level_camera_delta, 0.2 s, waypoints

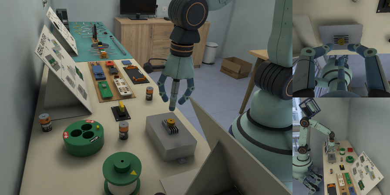R 101 305 499, 0 100 0, 20 0 98, 39, tips 0 -31 147, 23 13 147, -23 13 147. Base. Camera 1287, 3 51 86, 100 -6 0

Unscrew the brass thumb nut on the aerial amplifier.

R503518501500549500469t500516493i477487488m523487488 B500500500
